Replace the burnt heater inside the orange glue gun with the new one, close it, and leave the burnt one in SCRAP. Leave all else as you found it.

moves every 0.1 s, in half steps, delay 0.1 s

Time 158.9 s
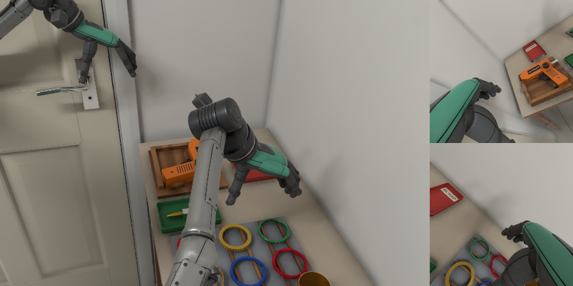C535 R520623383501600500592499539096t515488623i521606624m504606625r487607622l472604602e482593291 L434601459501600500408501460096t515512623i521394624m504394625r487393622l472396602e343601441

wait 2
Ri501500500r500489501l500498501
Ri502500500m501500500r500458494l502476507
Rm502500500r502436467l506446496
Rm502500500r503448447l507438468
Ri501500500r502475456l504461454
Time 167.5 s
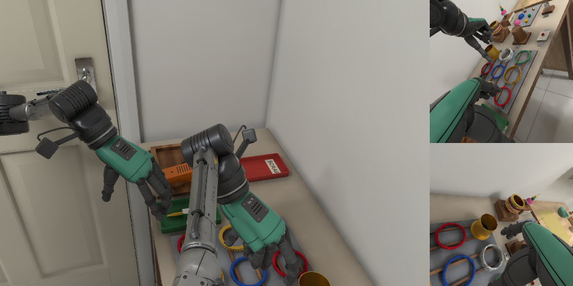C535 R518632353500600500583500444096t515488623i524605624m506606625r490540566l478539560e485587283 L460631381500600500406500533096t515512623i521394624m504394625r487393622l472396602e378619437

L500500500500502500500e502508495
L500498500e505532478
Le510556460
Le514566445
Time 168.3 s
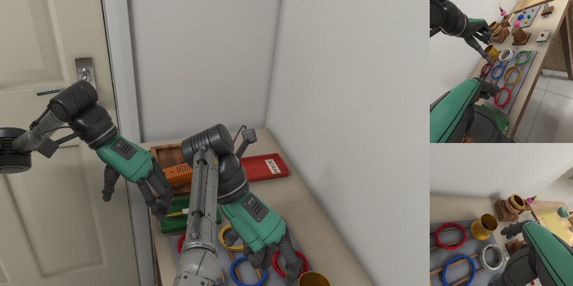C535 R518632353500600500583500444096t515488623i524605624m506606625r490540566l478539560e485587283 L460631381500600500406500534096t515512623i521394624m504394625r487393622l472396602e382637420

hold
hold
hold
hold
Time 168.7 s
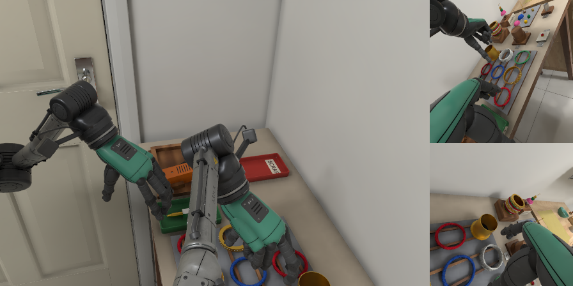C535 R518632353500600500583500444096t515488623i524605624m506606625r490540566l478539560e485587283 L460631381500600500406500534096t515512623i521394624m504394625r487393622l472396602e383640416

B501500506
B504500517
B507500532
B510500546
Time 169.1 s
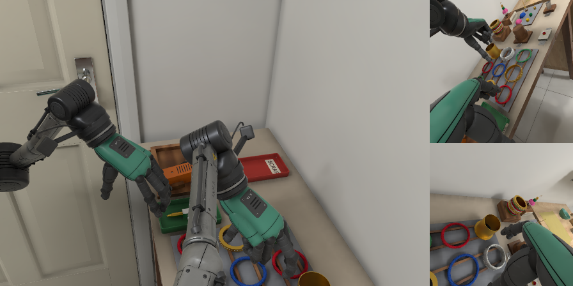C535 R518632359500600500585500448096t515488623i524605624m506606625r490540566l478539560e487587288 L459631384500600500405500530096t515512623i521394624m504394625r487393622l472396602e380640416

B513500558
B515500567
B516500574
B517501579
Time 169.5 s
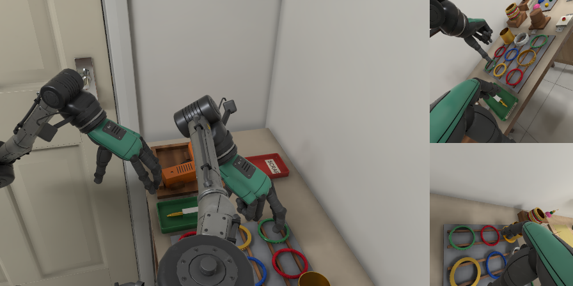C535 R514632386500600500593500464096t515488623i524605624m506606625r490540566l478539560e496587310 L451631400500600500401500512096t515512623i521394624m504394625r487393622l472396602e368640417

B518501581
B517501580
B516500576
B515500569
